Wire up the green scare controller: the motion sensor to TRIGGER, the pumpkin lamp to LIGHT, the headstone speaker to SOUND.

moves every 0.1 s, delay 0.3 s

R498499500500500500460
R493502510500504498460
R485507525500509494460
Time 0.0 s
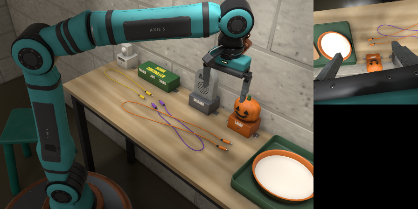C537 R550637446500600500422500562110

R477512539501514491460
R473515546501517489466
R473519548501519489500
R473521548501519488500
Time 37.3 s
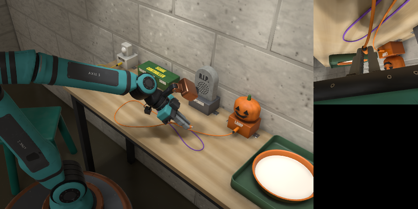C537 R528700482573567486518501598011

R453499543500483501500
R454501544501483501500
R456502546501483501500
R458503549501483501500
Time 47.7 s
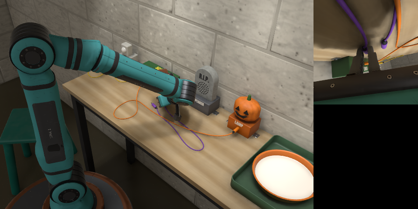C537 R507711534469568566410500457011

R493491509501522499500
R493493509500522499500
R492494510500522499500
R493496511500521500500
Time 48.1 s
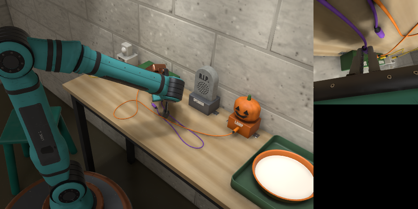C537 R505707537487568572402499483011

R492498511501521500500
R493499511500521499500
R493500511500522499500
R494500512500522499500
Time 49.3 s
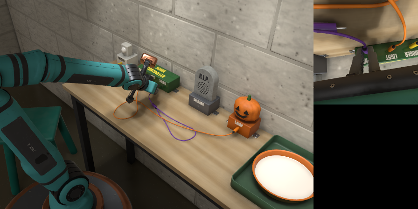C537 R500707549543569558419500559011

hold
hold
hold
hold
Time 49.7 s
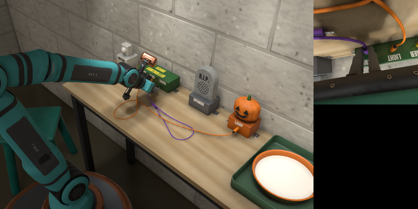C537 R500708552552568552429501570011

hold
hold
R500498498
hold
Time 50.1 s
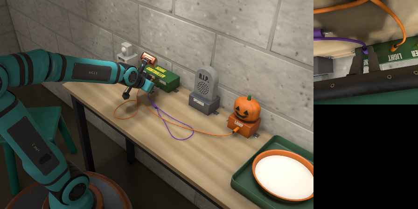C537 R500708552553568551430501571011

hold
hold
R503499503
R506499507
R508499509
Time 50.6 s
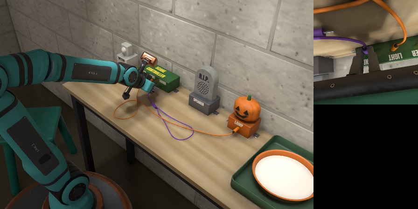C537 R500708552553568551430501571011

R509499509
R509498509
R509498509
R508498508
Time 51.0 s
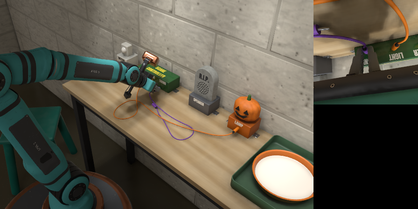C537 R502708554552568551430501571011

R507499507
R507499506
hold
hold
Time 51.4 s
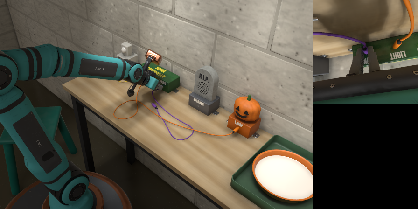C537 R505708557552569550430501571011

R501498500
R498499498
R498499497
hold
hold
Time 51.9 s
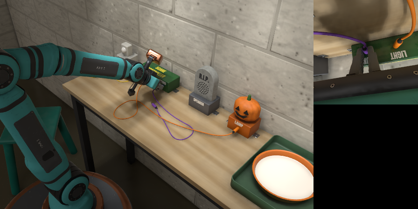C537 R506708558552569550430500571011

R498498498500500500517
hold
R499498498
hold
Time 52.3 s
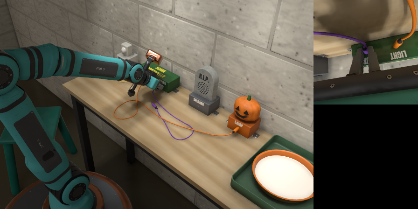C537 R506708558553568551430500571011

hold
hold
R498495498500496500500
R498491497500492501500
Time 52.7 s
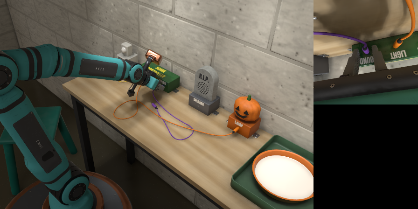C537 R505708557553568551430500571028

R497487496500489500500
R497487496500487500500
R497486495500485500500
R497485492500483500500
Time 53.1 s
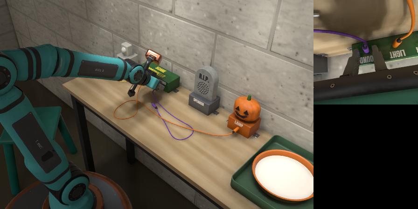C537 R505707557550568553427500568028

R496484489500481500500
R495485485500479500500
R496487483501478500500
R497491481501478500500
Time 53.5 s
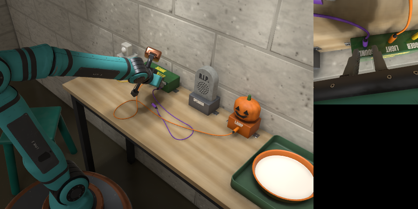C537 R504702555539569561416500554028

R497494480500478500500
R496497478500478500500
R496499478500478500500
R496501478500479500500
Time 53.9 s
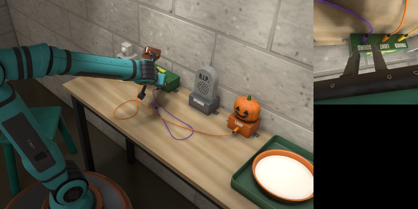C537 R503697549521568570404500529028

R497503478499479500500
R497506478499478500500
R497507478499478501500
R497509479499478501500
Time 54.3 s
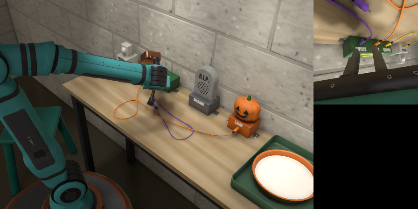C537 R501696541501567574400501501028

R496510480499478500500
R496512482499479500500
R497512485499481500500
R498509489499486501500
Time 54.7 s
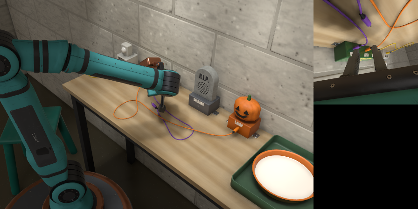C537 R501699533481567571404501473028

R498505494
hold
hold
hold
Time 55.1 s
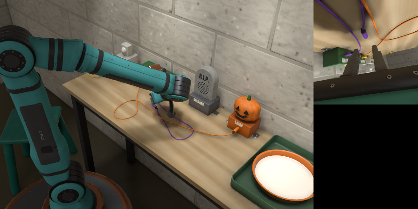C537 R500703527464567565413501451028

hold
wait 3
R498499500
hold
hold
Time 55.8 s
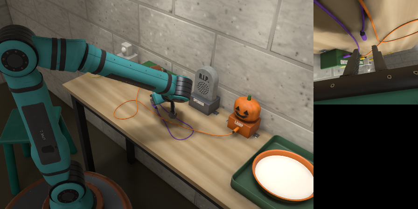C537 R500703527463568563414500449028

hold
R498509503500500499494
R496517506
R496521506
R497518504
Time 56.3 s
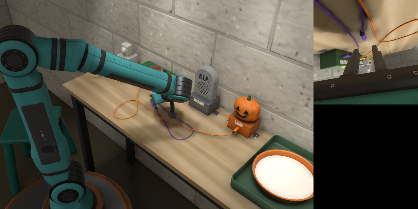C537 R499703527463568563414500449028

R498513501
R499508500
R499504500
hold
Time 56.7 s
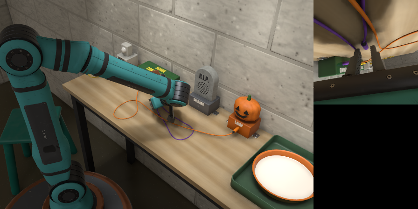C537 R498711529463568563414500449022

hold
R499499499500500500478
hold
hold
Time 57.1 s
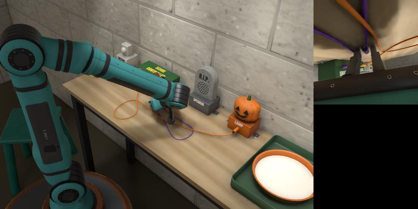C537 R498713529463568563414500449022

hold
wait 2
R502492499500507500500
R506485498500513500500
R510480495500519500500
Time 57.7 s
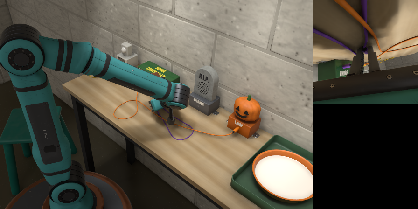C537 R498713529463568563414500449011

R514481493500520500500
R518485491500521499500
R521489490500521499500
R521492489500522499500
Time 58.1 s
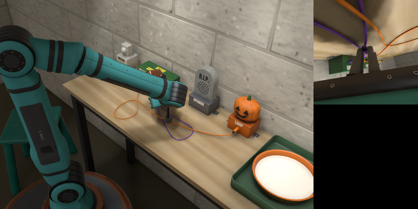C537 R501708528474568569406500465011

R522494489500522500500
R522495489500521500500
R523497489500521500500
R523499489500521499500
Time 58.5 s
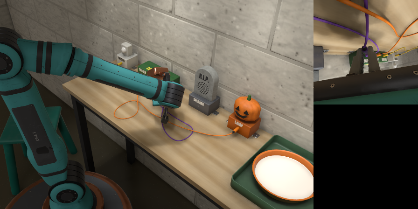C537 R509704524494568573400500492011

R523500489499522499500
R524501489499522499500
R524501490500521499500
R524503491500521499500
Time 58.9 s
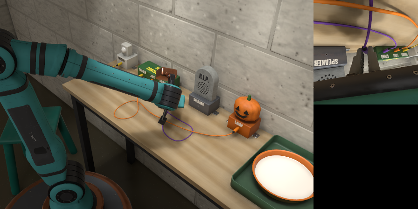C537 R518704520513568572402499519011

R523504491500521499500
R523505492500522499500
R523506493500521499500
R521506496500519500500
